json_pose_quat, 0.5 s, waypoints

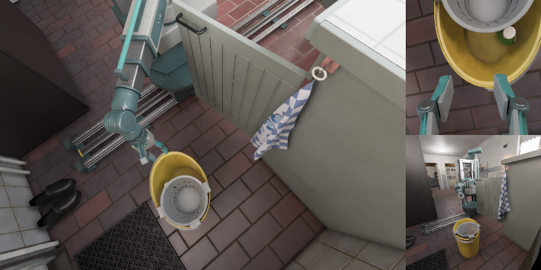R 538 -406 464, 32 5 -94, -18 -98 -11, 47. Base. Camera 826 -311 1173, -32 12 -94, 61 79 -10
{"arm": {"position": [0.538, -0.406, 0.464], "rotation": [0.042, -0.981, 0.099, -0.161], "gripper": 0.047}, "base": [0.000, 0.000, 0.000]}

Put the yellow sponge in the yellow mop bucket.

{"arm": {"position": [0.498, -0.275, 0.628], "rotation": [0.096, -0.959, 0.214, -0.161]}}
